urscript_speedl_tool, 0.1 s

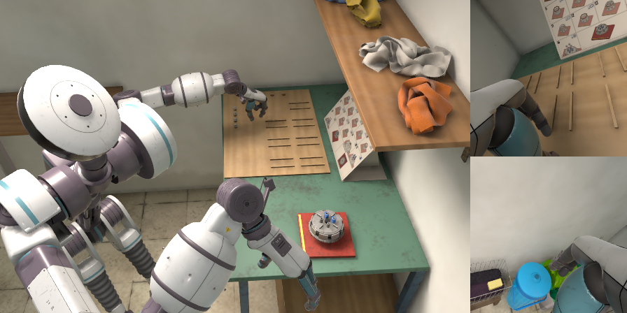R 83 893 507, 0 100 0, 75 0 -66, 119, tips 21 -14 152, 30 130 154, 6 130 155. L 50 1271 1589, -1 100 0, -87 -1 -50, 14, tips 21 -34 154, 23 -82 155, 9 -55 93. Base. Camera 1351, -3 69 72, 100 4 0

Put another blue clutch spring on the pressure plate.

speedl(in_tool([0.000, 0.000, 0.000, 0.00, 0.00, 0.00]), a=5) # right
rq_move(0) # right
set_thumb([0.000, 0.000, 0.000]) # right
set_index([0.000, 0.000, 0.000]) # right
set_middle([0.000, 0.000, 0.000]) # right
speedl(in_tool([-0.193, -0.037, 0.018, -0.01, -0.03, -0.09]), a=5) # left
rq_move(225) # left
set_thumb([0.000, 0.000, 0.000]) # left
set_index([0.000, 0.000, 0.000]) # left
set_middle([0.000, 0.000, 0.000]) # left
set_base([0.000, 0.000, 0.00])
